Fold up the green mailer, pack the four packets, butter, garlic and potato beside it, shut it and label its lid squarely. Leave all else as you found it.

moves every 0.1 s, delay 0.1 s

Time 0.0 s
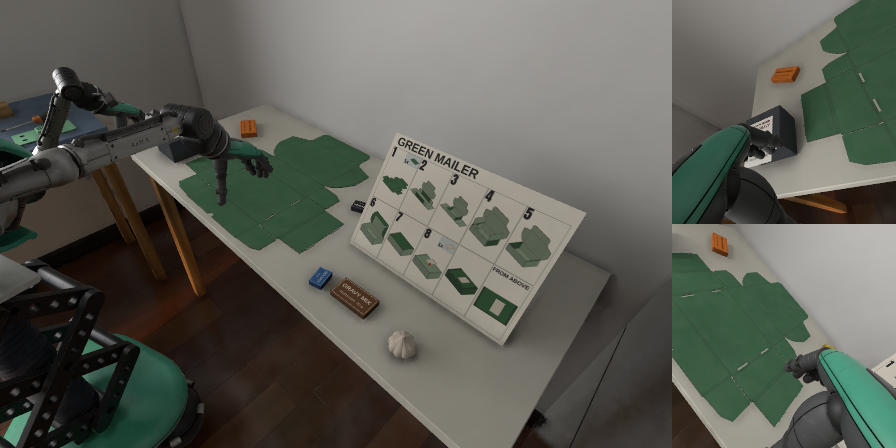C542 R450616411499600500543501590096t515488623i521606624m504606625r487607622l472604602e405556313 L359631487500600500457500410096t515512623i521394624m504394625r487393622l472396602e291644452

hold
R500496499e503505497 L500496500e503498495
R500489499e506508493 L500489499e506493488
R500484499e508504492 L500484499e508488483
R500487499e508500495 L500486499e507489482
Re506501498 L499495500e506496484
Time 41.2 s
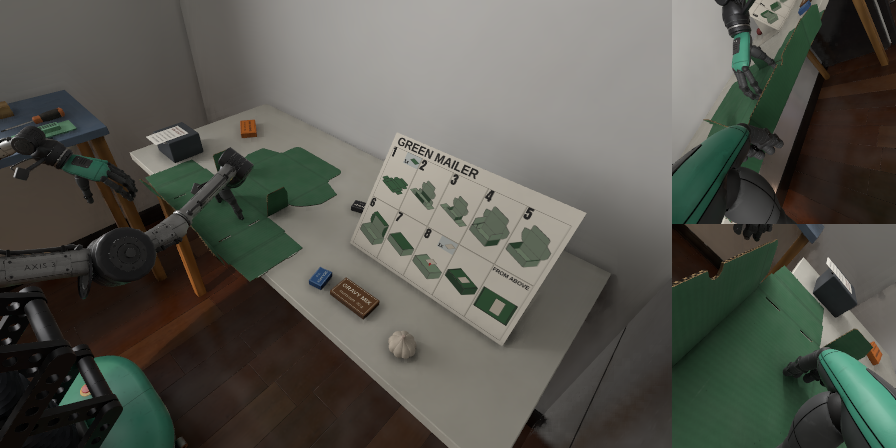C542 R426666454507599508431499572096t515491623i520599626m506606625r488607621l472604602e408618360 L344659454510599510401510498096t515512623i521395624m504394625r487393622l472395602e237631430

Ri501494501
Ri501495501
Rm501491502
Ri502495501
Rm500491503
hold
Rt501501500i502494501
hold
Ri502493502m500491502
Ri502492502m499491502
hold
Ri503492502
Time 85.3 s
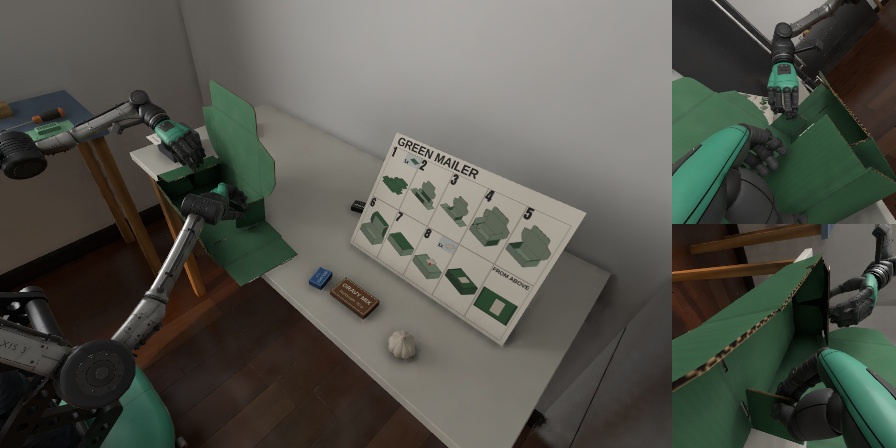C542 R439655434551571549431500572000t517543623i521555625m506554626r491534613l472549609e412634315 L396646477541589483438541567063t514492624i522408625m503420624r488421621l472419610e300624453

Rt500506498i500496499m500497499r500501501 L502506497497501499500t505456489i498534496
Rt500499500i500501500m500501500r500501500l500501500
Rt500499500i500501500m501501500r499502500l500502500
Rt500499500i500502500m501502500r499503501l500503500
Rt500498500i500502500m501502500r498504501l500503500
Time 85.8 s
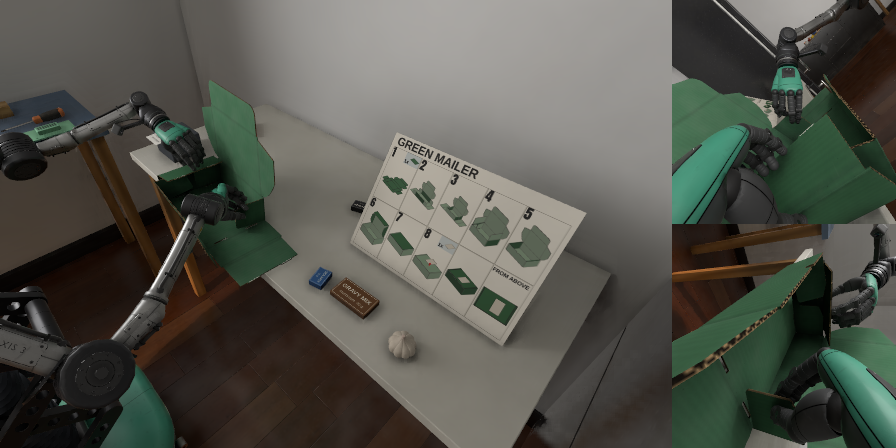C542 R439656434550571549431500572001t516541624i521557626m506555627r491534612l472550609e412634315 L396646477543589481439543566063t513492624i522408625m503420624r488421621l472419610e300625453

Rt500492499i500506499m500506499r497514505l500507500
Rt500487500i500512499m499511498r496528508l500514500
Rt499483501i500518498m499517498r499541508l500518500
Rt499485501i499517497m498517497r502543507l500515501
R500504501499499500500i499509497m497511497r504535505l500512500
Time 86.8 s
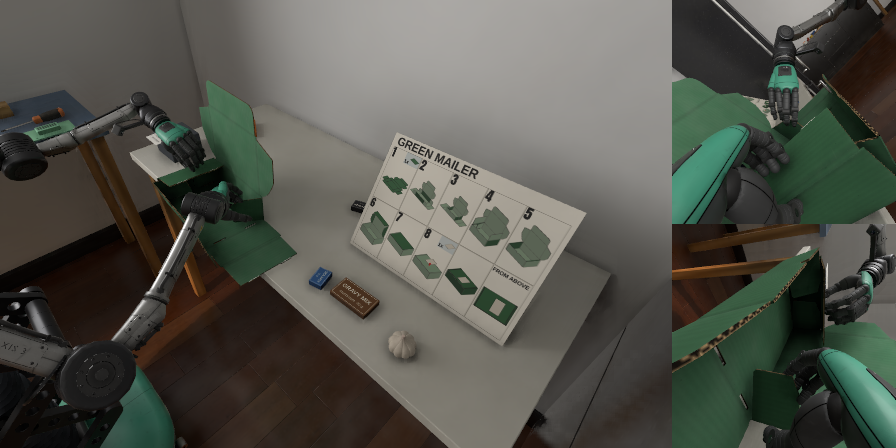C542 R439649434550572548431499573051t515518624i521583624m504584624r492589620l473578610e414632317 L396647477542588480439544566013t517459618i520433624m504428623r488421621l472419610e301625452

R480465506494514516500t500482500i500514501m500511501r497503501l500514498 Lt500494499i501508498m500510499r500510500l500511500
R472478509493521523500t500482500i500516501m500511501r497498503l500513496 Lt497529509i501489503m500496503r500508500l500507500
R467489510491527528500t500483499i500515500m500512501r498504503l500512495 Lt497534510i502484504m500488503r500498500l500498499
R464495509490529530500t500488499m500512501r498505502l500511495 Lt498534507i502479503m500486502r500492500l500492500
R464499503491527528500l500508496 Lt498535505i501485500
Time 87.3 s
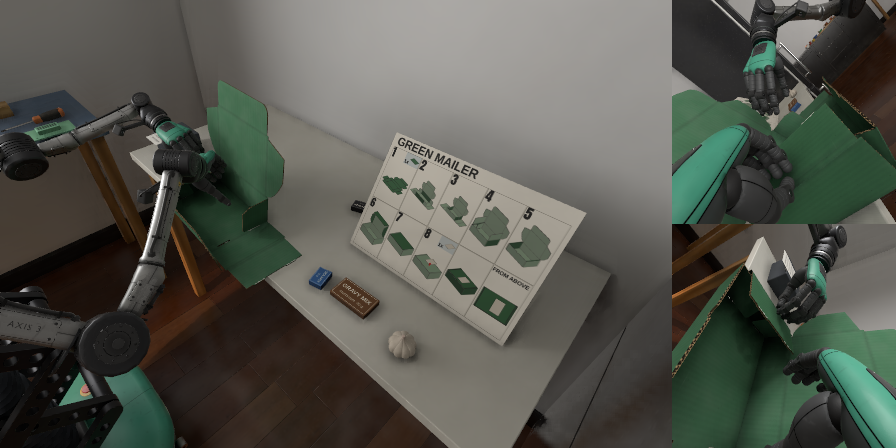C542 R425636436532592523462490592096t515492624i521605625m504600625r489605621l472599605e413631332 L396645476543588479440545566018t516460619i521426626m504427626r487427621l472425609e301624452

R461507491494520521500r499501501 Lt499537504i500490500
R461516481496512513500t500499500 L501512501t499538504
R469526480498505506500 Lt499538503i500499500
R482531486 Lt500537501i500501500
R494531495 Lt500496500i500506500
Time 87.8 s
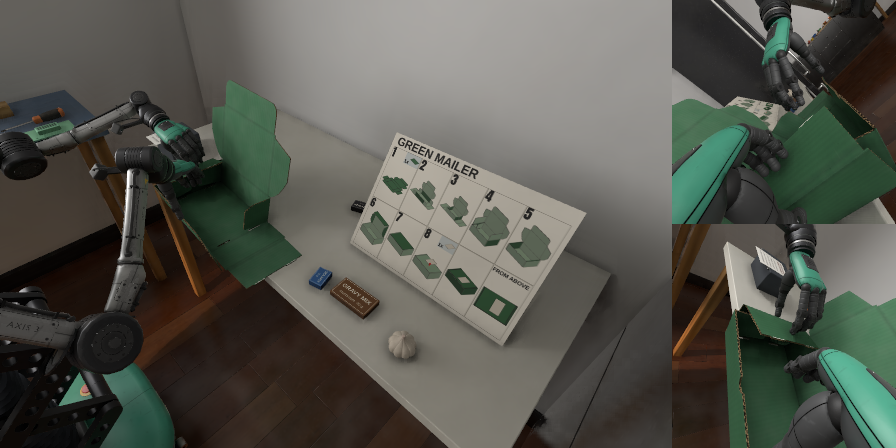C542 R405644429511599510490492599096t515488623i521604625m504606626r487607622l472605602e406639326 L396647476542588479440545566068t515500624i521413626m504420625r487421621l472420610e301625452

R502525502 Lt500483501i500506500
R508515507 Lt500481501i500508500m500502500
R512505510 Li500508500
R514499512 Li500509499
R513498511 Li500510499
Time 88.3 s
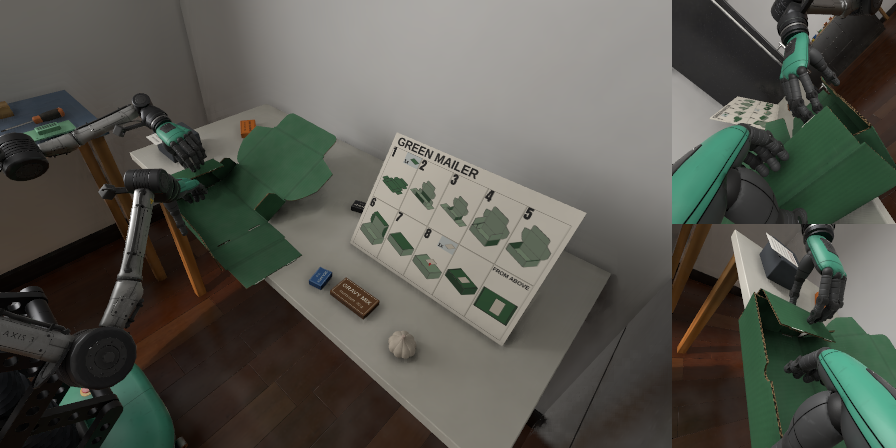C542 R408652431511599509490492599096t515488623i521604625m504606626r487607622l472605602e406640327 L397647476543588479440545566052t515486625i521416626m504422625r487421621l472420610e301625452

R507499506 Li500509499
hold
hold
L494498504501497501500t500504500i500499500m500495500r500496500l500495500
R499500499 L489494508502495501500t500503500i500499500m500497500r500497500l500497500
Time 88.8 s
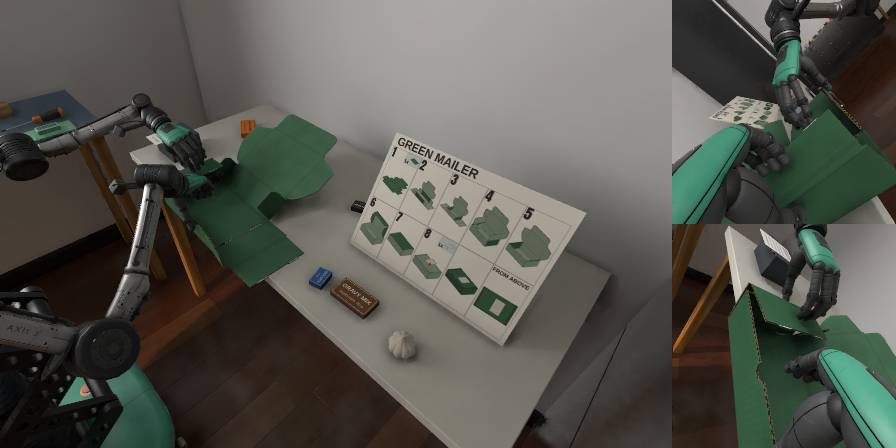C542 R411652433511599509490492599096t515487623i521604625m504606626r487607622l472605602e406639328 L396647476543588479439545566047t515485625i521423625m504422625r487421621l472419610e300625452

R496499497500499500500 L487493509502496502500t500506500i500494501m500494500r500494500l501496500
R494499495500498500500 L489494508502498502500t500501500i500497501m500499500r500498500l501499499
R494499493500498500500 L491495507502499502500t500504500i500493500m500495500r500495500l501497500
R493499492500498500500 L492496507502500502500t500502500i500496500m500498500r500498500l500497500
R492499492500497500500 L492496508502500502500t500505500i500493500m500495500r500496500l500496500
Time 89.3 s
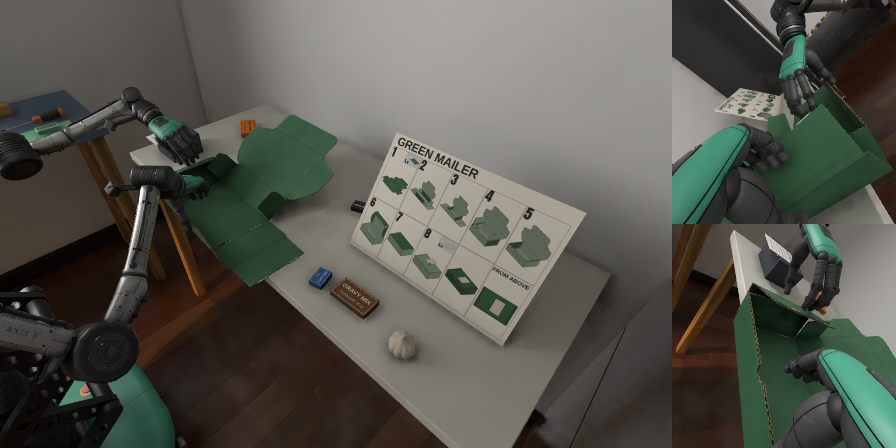C542 R408651431511599510487492599096t515488623i521604625m504606626r487607622l472605602e406640326 L391644481541590485435541564060t515491625i521416626m504415625r487415621l473413609e295625454

R492495491 L491496508502500502500t500503500m500497500
R496472486 L487496511504499501500t500504500i501495500m500496500r500496500l500497499
R504451484500497500500t500503501i500498501m500498500r500497500l500498501 L483496514505499500500i501497499
R527457496500489497500t500508502i500492501m500492500r500491500l500494503 L487498510504499500500
R550476511499481494500t500511501i500489500m500489500r500488500l500492504 L495500504
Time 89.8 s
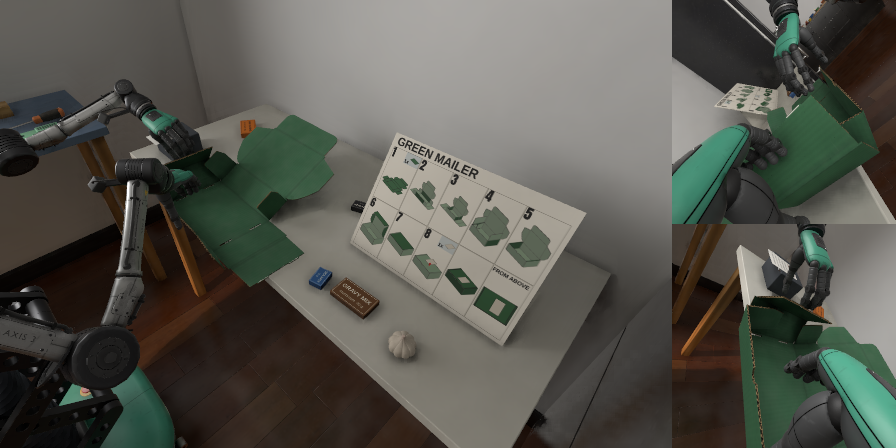C542 R408638425511599511481491598096t515489623i521602625m504605625r487605622l472603603e411635326 L384642487540591491433536565071t515495625i521408625m504411625r487410622l473409609e291623456

R564488519499476492500t500512501i500489500m500489500r500489499
R566489520501475492500t500510500i500491500m500488500r500489500l500496502 Li500501500
R565489520501475492500t500510500i500489500m500488500r500489500l500493503
R561492519501477491500t500510500i500490500m500488500r500488500l500489503
R547508515501483493500t500509500i500492500m500495500r500494500l500489502 Li500501501
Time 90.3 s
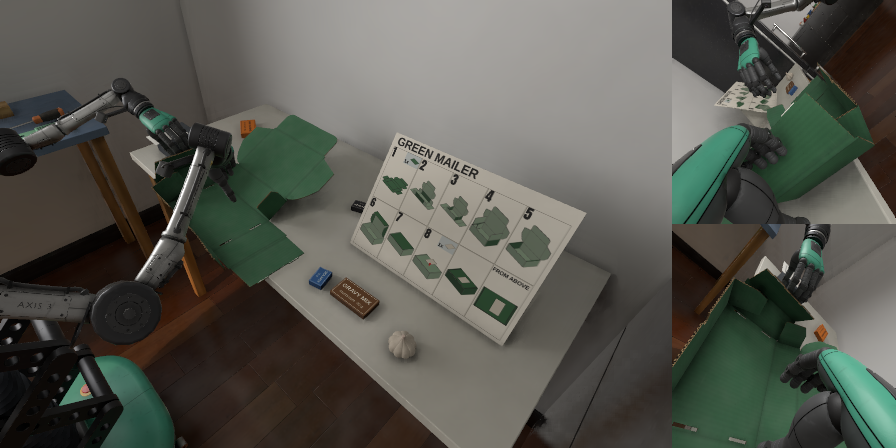C542 R441632435518597517441497581063t515507625i521584626m504585626r487586622l472592608e420617341 L384642487539592492433535565071t515496625i521409625m504410625r487410621l473408608e291623456

R530523511501490496500t500507500m500495500r500495500
R514521506t500503499i500497499r500497500l500495500
R505508502500499498500t501516497i500490498m500493498 Li500501500
Rt500501500i501500500m500498500
Li499501500
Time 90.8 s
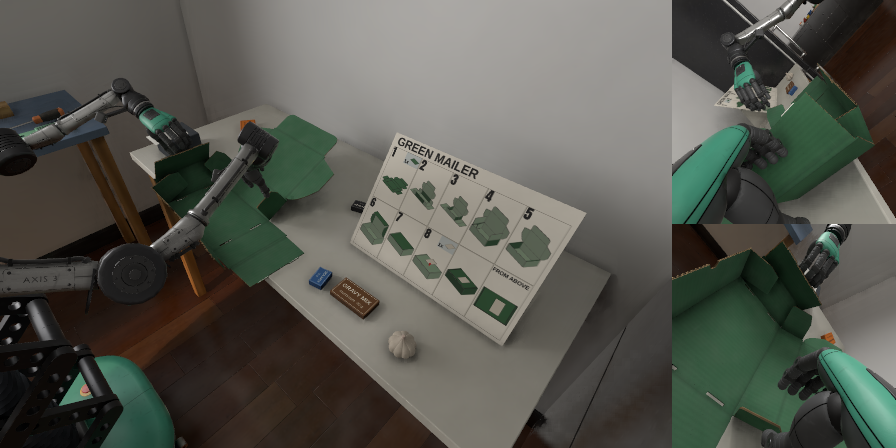C542 R452638440521596520431500572038t516522623i521573624m504576625r488579622l472581609e420613347 L384642487539592491433535565070t515496625i521411626m504410625r487410621l473408608e291623456

hold
R500501500i500502500
R502508502 Li500499500
R505522505
R507530506t500505500i500495500m500495500r500495500l500495500
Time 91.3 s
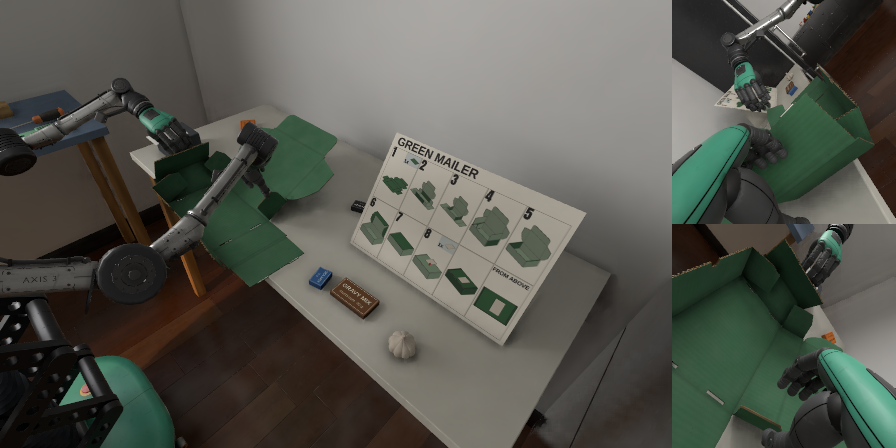C542 R453641440521596520431500572047t515516625i521578625m504577626r488579622l472581609e419613348 L383642487539592491433535565070t515496625i520411626m504410625r487410621l473408608e291623456

R506528506
R504518504t500505500i500495500m500494500r500495500l500495500
R502508501t500501500i500499500m500499500r500495500l500496500 Li501498500
Rt500510498i500495499m500497499 Li501498499
Rt500502500i500498500m500498500r500498500
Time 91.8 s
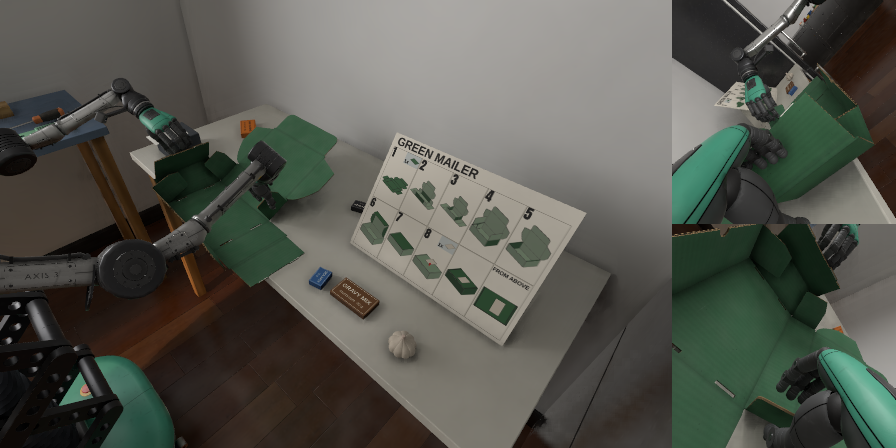C542 R455651442521596520431500572036t515521625i521572625m504572626r488571622l472574609e418614350 L383642487539592491433535565070t515496625i521411626m504410625r487410621l473408608e291623456

Rt500504500i500496500m500495500r500495500l500495500
R500500500t500502500i500497500m500495500r500495500
Rt500504500i500496500m500495500r500495500l500495500
Rt500504500i500496500m500495500r500495500l500495500
Rt500503500i500496500m500495500r500495500l500494500 Li500500501
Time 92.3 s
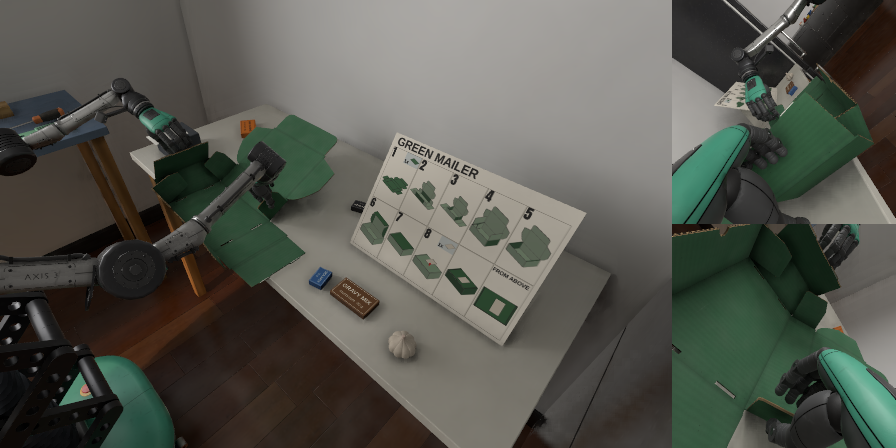C542 R455651442521596520431500572023t515528624i521566625m504565625r488565622l472568609e418614350 L383642487539592491433535565071t515496625i521410625m504410625r487410621l473408608e291623456

Rt500504500i500496500m500495500r500495500l501494500
Rt500504500i500496500m500495500r500495500l501494500
Rt500504500i500496500m500495500r500495500l500494500 Li500501500
Rt500504500i500496500m500495500r500494500l500495500
Rt499504500i500496500m500495500r500494500l500495500
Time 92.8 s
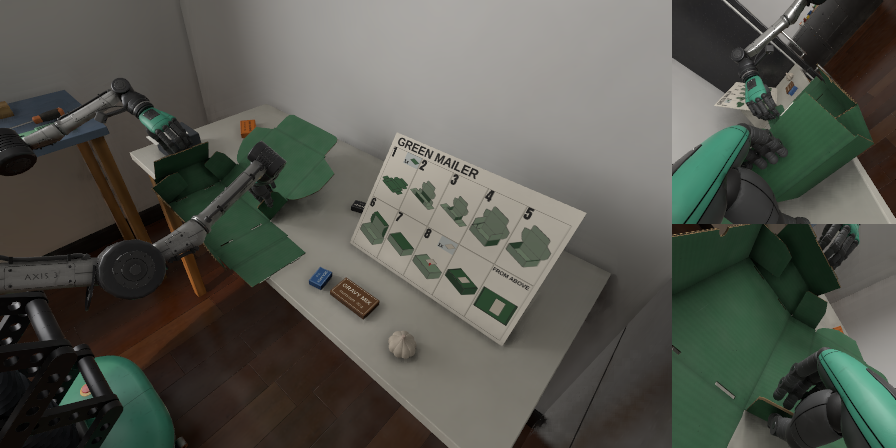C542 R455651442521596520431500572010t516533624i521560625m504557625r488557622l472558609e418614350 L383642487539592491433535565070t515496625i521411626m504410625r487410621l473408608e291623456

Rt499504500i500495500m500495500r500495500l500496500 Li499500500
Rt500505500i500495500m500496500
Rt500501500i500495500
Rt500502499i500496500l500499500 Li500499500
Rt502519493i499492497m501494497r501496498l500496500
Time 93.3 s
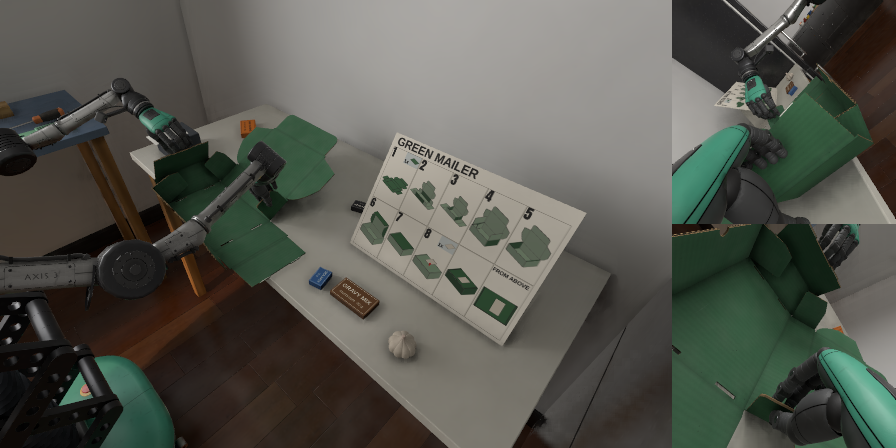C542 R455651442521596520431500572002t515536625i521553626m504552626r487552622l472553609e418614350 L383642487539592491433535565070t515496625i520411626m504410625r487410621l473408608e291623456

Rt504534483i498485492m501490494r501495498
Rt506542475i498481488m501487492r501493497
Rt506540476
Ri502479489
Rt505538478m500486492r501493497
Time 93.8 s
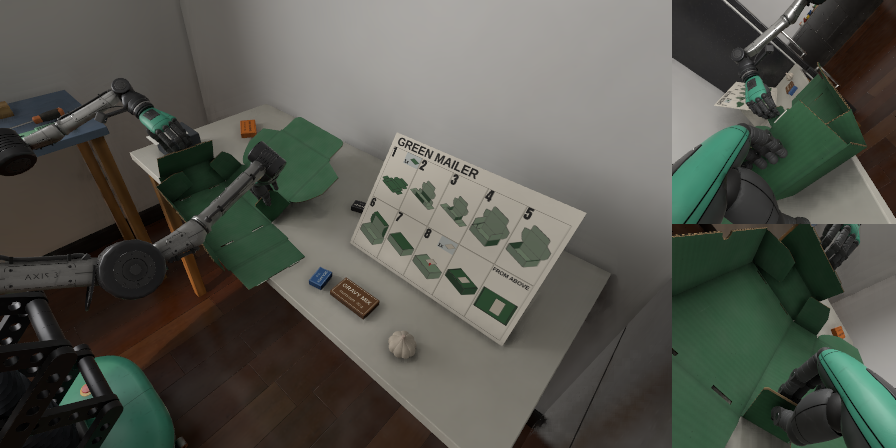C542 R455651442521596520431500572000t516541623i521552624m505552626r487551622l472549609e418614350 L384642487539592491433535565070t515496625i520411626m504410625r487410621l473408608e291623456

hold
Rt505537478 Li501499500
hold
hold
R497500497505501496500
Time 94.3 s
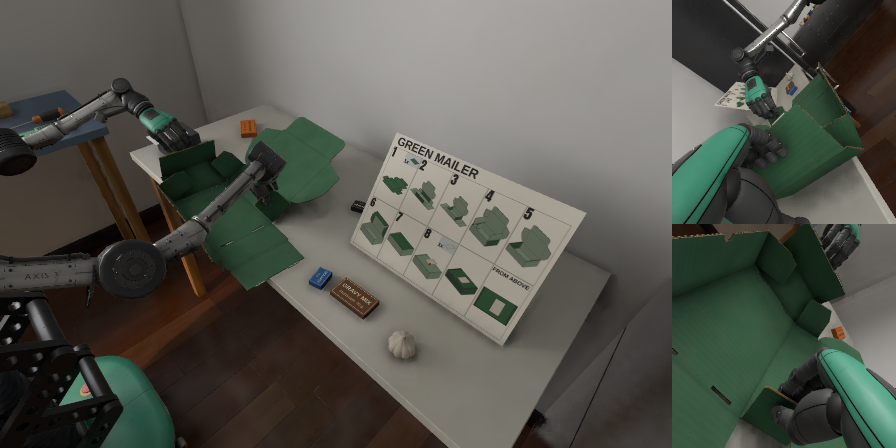C542 R455651442521596520431501572000t516541623i520553625m503551625r487551622l472549609e418614350 L384642487539592491433535565070t515496625i521411626m504410625r487410621l473408608e291623456

R493501493509501491500 Li500499499
R491503490511501489500
R490502491511500488500
R490504491511500488500t504537478r502492496
R490505492511500489500
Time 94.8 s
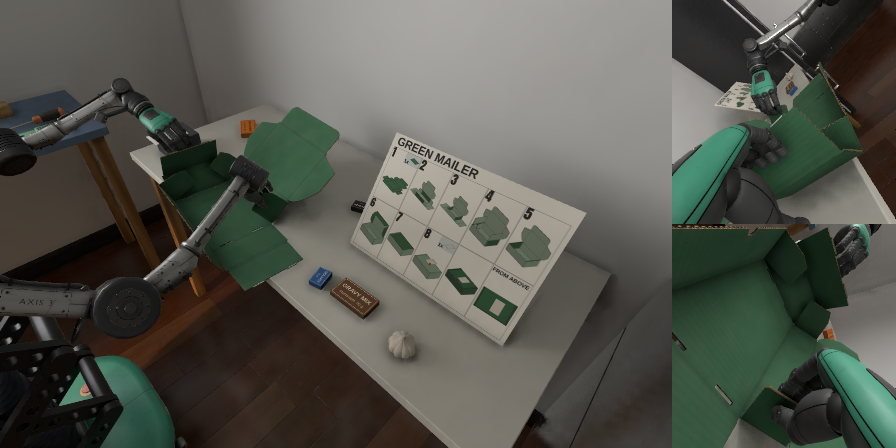C542 R452652439537586534431501572000t515541623i520553625m503551625r487551622l472549609e416627333 L384642487539592491433535565071t515496625i521410625m504410625r487410621l473408608e291623456

R490505492509500492500
R491506493506500495500 Li500500501
R492506494503500497500
R493508494
R493509494t504536479r501494497
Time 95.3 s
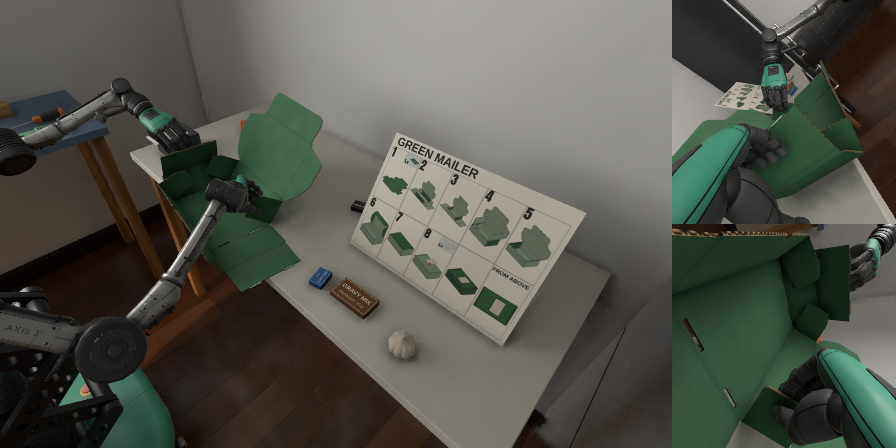C542 R448653436547576544431500572000t515541623i520553625m503551625r488550622l472549609e413633323 L383642487539591491433535565070t515496625i521410626m504410625r487410621l473408608e291623456

R493510493500500501500
R494511494
R494511494
R495511495
R495511495i499477487
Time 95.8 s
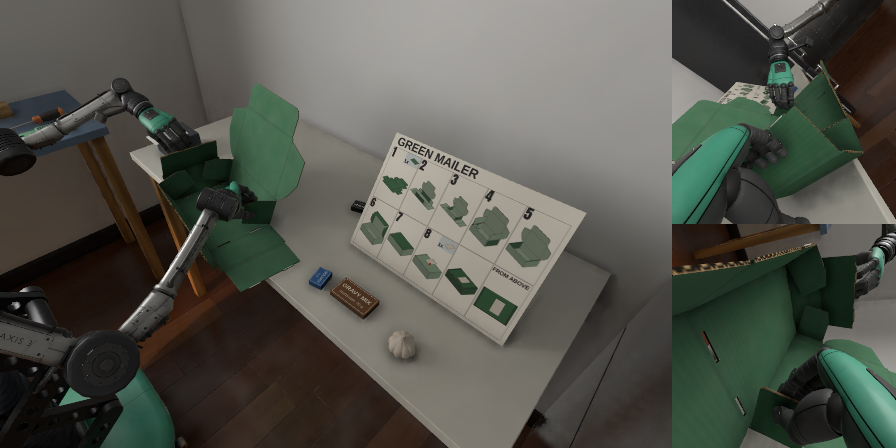C542 R444656433547575546431500572000t514541623i520553625m503551625r488550621l472549609e411635319 L383642487539591491433535565070t515496625i521411626m504410625r487410621l473408608e291623456

R496510496l501498499
R497509497
R498507498 Li500500499
hold
hold
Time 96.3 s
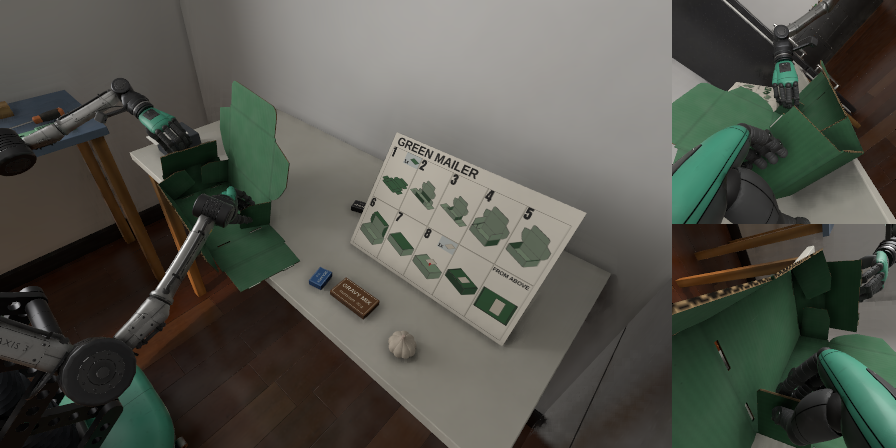C542 R443658432548575546431500572000t514541623i521553625m503551625r488549621l472548609e411636318 L383642487539592491433535565070t515496625i521411625m504410625r487410621l473408608e291623456

Li500499500
R499506499i498477488r500496498
R498508498
R497509497499500501500
R497510497 Li500499501
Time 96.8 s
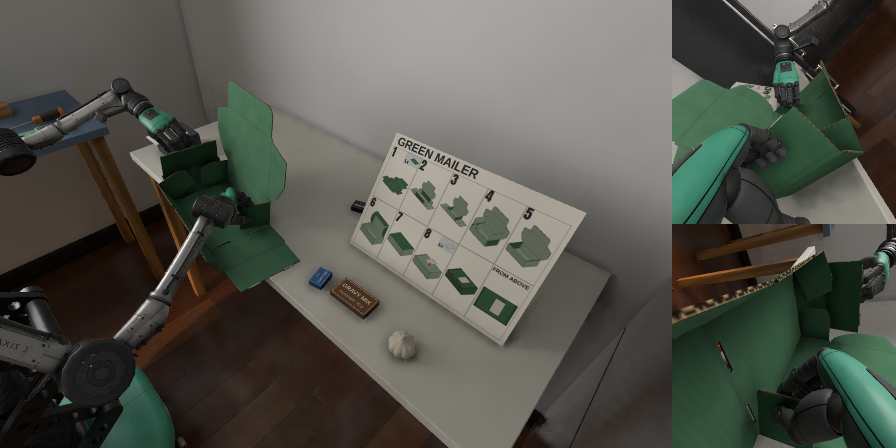C542 R442659432548575546431500572000t514541623i520553625m503551625r487549621l472548609e410636317 L383642487539592492433535565070t515496625i521411625m504410625r487410621l473408608e291623456

R497510497499501501500i499476487r501497499l500499500
R498509497
hold
hold
hold
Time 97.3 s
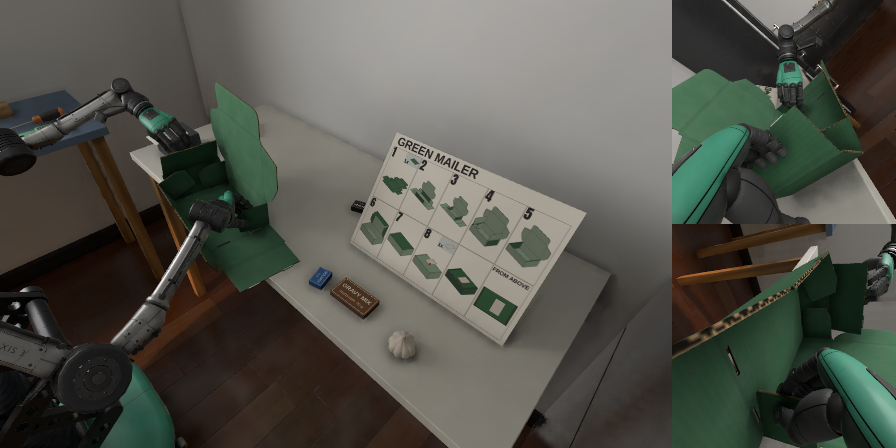C542 R442660431549574546431500573000t514541623i521553625m503551625r488549621l472548609e410637316 L383642487539591491433535565071t515496625i521410626m504410625r487410621l473408608e291623456

L508503494497504499500
L515505488493507497500t500499500m500502500r500502500l500501500
L518507485492507497500t500498500i500499500m500501500
L516508486494506497500t501488500i500504500m500504500r500504500l500504501
L514509487496504497500t501474498i500512500m500507500r500504500
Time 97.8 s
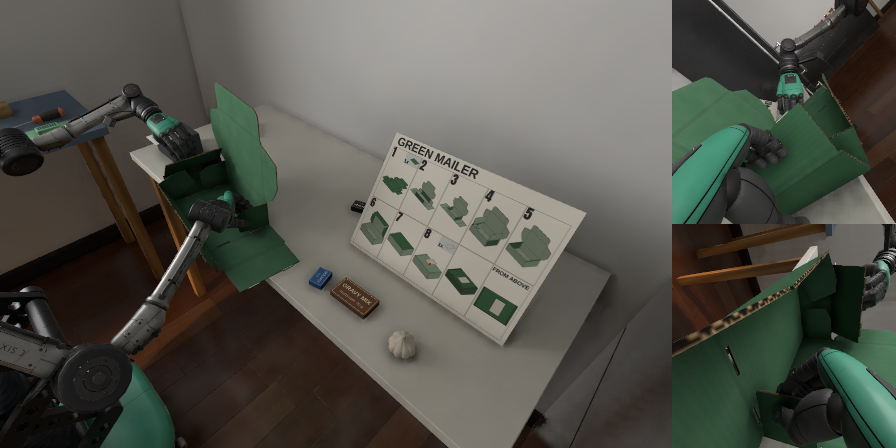C542 R441660431549574546431500573000t514541623i521553625m503551625r488549621l472548609e410637316 L390644481542588479441544568066t515492625i521411626m504412625r487412621l473410609e299623454

L513509489498502498500t502469495i500517499m500509499r500504500l500504500
L511509491500501501500t503464488i500524496m500515497r500506500l500505500
L510510492503501503500t502477492i500521496m500514498r500507500l500507500
L508511494506500504500t498522504i500499500m500500501l500505500
R500505500 L507513495507499505500r500503500
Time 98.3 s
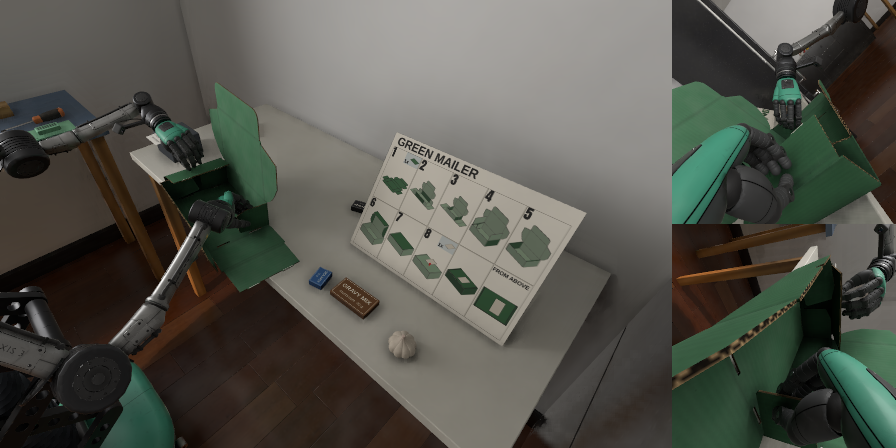C542 R442660431549574546431500573000t514541623i521553625m503551625r488549621l472548609e410637316 L395647476541589479443543570008t518453616i521430624m504429624r487421621l473420609e303623453

L505512498505499504500t497534509i500491502
Lt496537508i500497501
Rt505535480i498476486 Lt496540507
L502516501500500502500t496543505
Lt495543503
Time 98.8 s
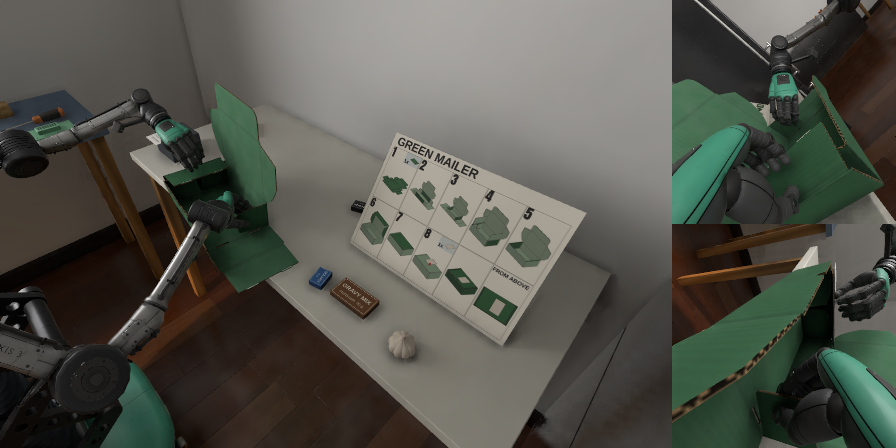C542 R441660431549574546431500573000t514541623i521553625m503551625r488549621l472548609e410637316 L395645476539590483442539571037t517474622i521422626m504423625r487422622l473420609e302623453

Lt496536500
hold
L501501499t501498501
Lt500492502
Lt501486502
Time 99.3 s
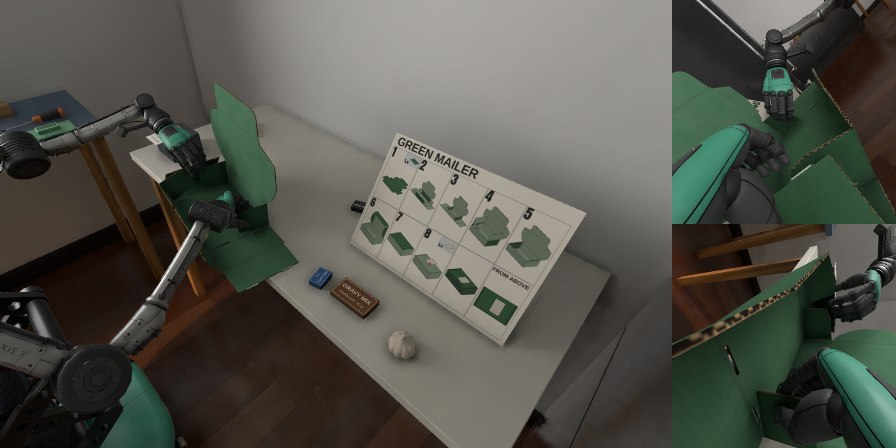C542 R441660431549574546431500573000t515541623i521553625m503550625r488549621l472548609e410637316 L396649476538591483441538571071t513509623i521422626m504423625r487422622l473420609e303624452

Lt502481502
Lt503480501
Ri498475486r500498499 Lt503479500
Lt503479499
Lt503483499
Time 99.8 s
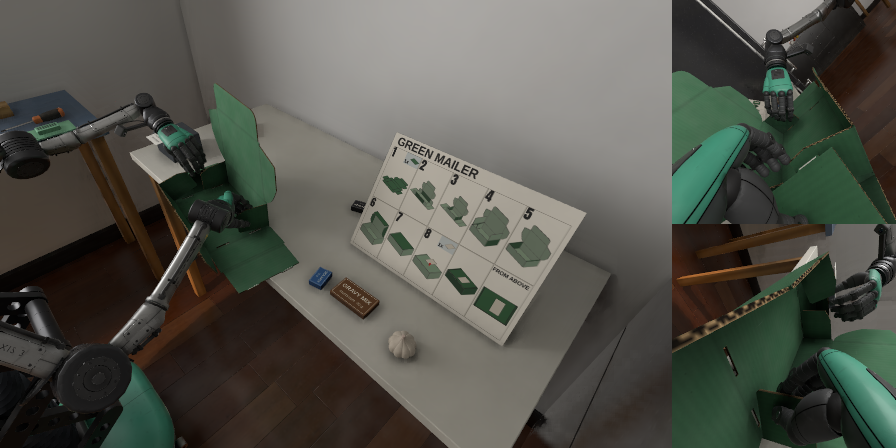C542 R441660431549574546431500573000t515541623i521554625m503550625r488549621l472548609e410637316 L396649476538591483441538572049t514487624i521422626m504423625r487422622l473420609e303624452

Lt503488499
hold
hold
L500498502497501498500t502500500i500497499m500496500r500496500l500496500
L498494506494501495500i500499499m500498500r500498500l500498500
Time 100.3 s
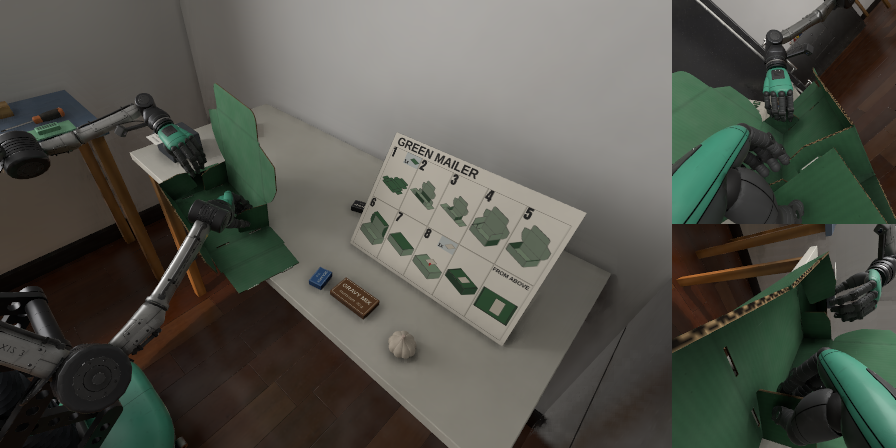C542 R441660431549574546431500573000t515541623i521554625m503550625r488549621l472548609e410637316 L396649476539590482442539571042t516478623i521422626m504422625r487421622l473419609e303623453

L497492509493501494500t501508501i500493500m500493500r500493500l500493500
L497493511493501494500t500506501i500499500m500499500r500499500l500498500
Rt504535481m502487493r500499500l499499499 L497494512493501494500t500512501i500495500m500495500r500495500l500495500
L496495512493501493500t500507501i500501500m500501500r500501500l500501500
L495497513493501493500t500512500i500494500m500495500r500495500l500496499
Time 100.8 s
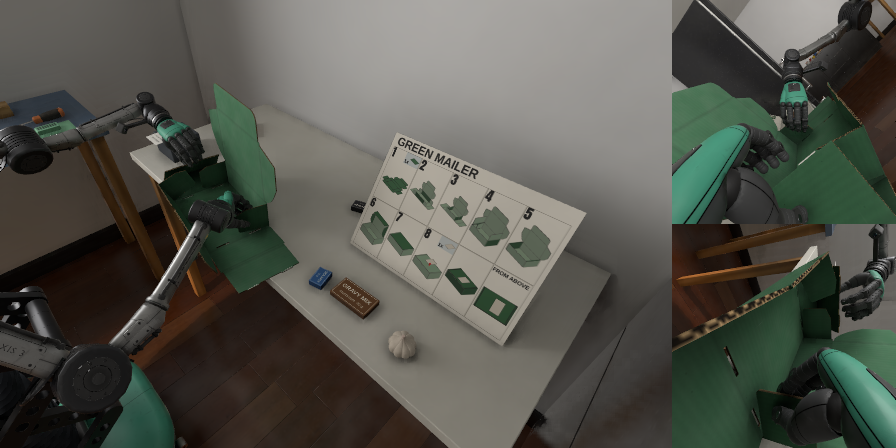C542 R441660431549574546431500573000t515541623i521554625m505551625r487549621l472548608e410637316 L394645481548582470449554566058t516489625i521416625m504416625r487416622l472413610e306619454

Rm500488494r500498499 L494498514493500494500t499506500i500498500m500499500r500499500l500499500
L494498515493499494500t499509499i500493500m500493500r500493500l501497500
L494499514493499494500t499509500i500490500m500489500r500489500l500493497
Rm504486492l500499500 L497499509t499512500i500485500m500485500r500487500l500488495
Lt500512499i500486499m500485500r500488500l500489495
